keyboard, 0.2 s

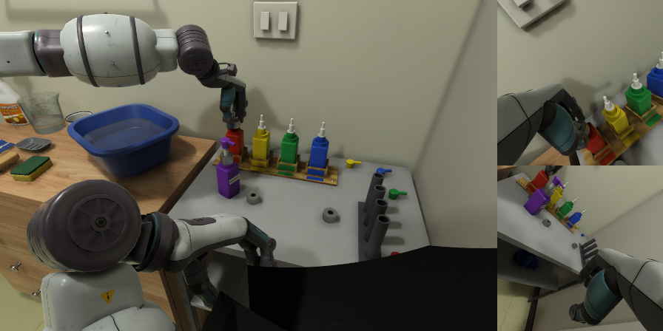R -19 395 248, 35 92 -17, 68 -12 72, 50, tips 22 23 154, 30 93 155, 6 93 154. L -50 360 772, 4 100 0, -44 2 -90, 25, tips 21 -34 153, 30 -81 155, 6 -78 154. Base. Camera 1306, -1 57 82, 100 2 0

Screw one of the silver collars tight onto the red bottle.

L> f4 x15
